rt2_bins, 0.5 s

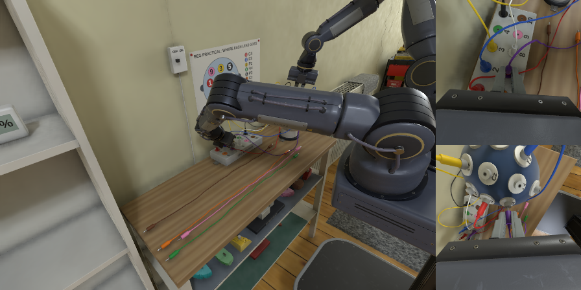R 477 -177 241, 19 2 -98, -90 -39 -19, 10. L 629 98 69, 12 -66 -74, -98 -18 0, 11. Base. Camera -1 703 577, 66 -56 -50, -68 -73 -9

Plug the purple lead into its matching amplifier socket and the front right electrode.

0 129 127 126 128 128 128 255 128 128 125 128 128 128 254 128 128 128
